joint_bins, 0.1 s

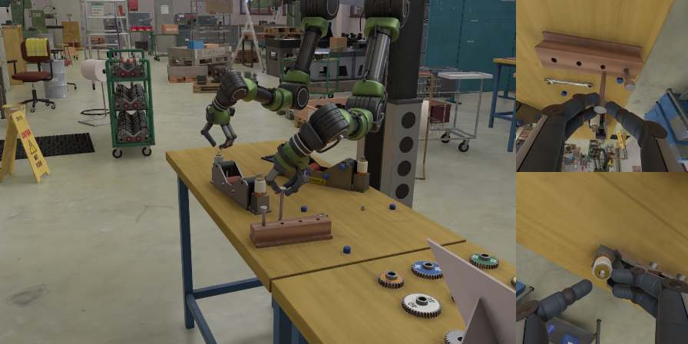R joints -30 22 88 -42 -101 -108, 566 -28 132, 0 -3 -100, -59 81 -2, 23, tips 0 -21 129, 12 20 131, -12 20 131. L joints 44 29 74 47 -89 150, 551 490 148, -2 -51 -86, 100 -5 0, 9, tips 0 13 145, 12 -12 147, -12 -14 146. Torso joints 749. Base. Camera 1073 1641 595, -35 -89 -30, -93 37 0

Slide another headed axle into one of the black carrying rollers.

128 128 128 128 128 128 47 128 128 128 128 128 128 128 128 128 128 128 128 128 128 128 0 128 128 128 128 128 128 128 128 128 128 128 128 128
